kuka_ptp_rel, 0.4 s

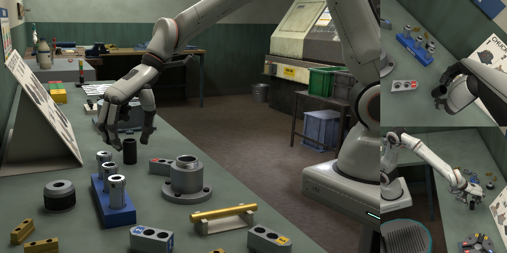R joints 48 18 103 31 47 -90, 542 -362 62, -1 0 -100, 100 1 -1, 52, tips 22 29 176, 33 103 178, 9 103 177, -14 57 94, -30 56 85. Torso joints 441. Camera 918 501 364, -52 -81 -27, -84 54 1

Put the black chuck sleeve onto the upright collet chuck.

GRIP(43.8)
SET_thumb({thumb_x -0.1, thumb_y 4.3, thumb_z -0.1})
SET_index({index_x 0.1, index_y -4.6, index_z -0.2})
SET_middle({middle_x 0.0, middle_y -4.2, middle_z -0.1})
